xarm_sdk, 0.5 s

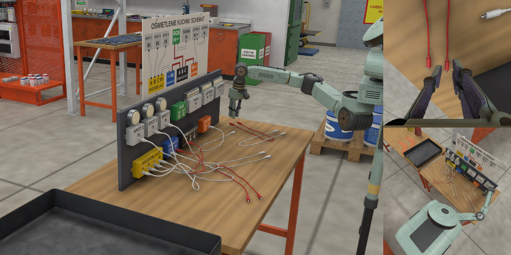R 837 -185 69, 10 -6 -99, 51 86 0, 22. Base. Camera 132 1888 729, 40 -86 -32, -90 -43 3
arm.set_servo_cartesian([836.6, -184.6, 68.8, -179.9, 6.6, 149.5])
arm.set_gripper_position(155)
base.move(0.0, 0.0, 0.0)

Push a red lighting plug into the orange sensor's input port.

arm.set_servo_cartesian([836.5, -184.3, 30.3, -180.3, 6.9, 149.0])
base.move(0.0, 0.2, 0.0)
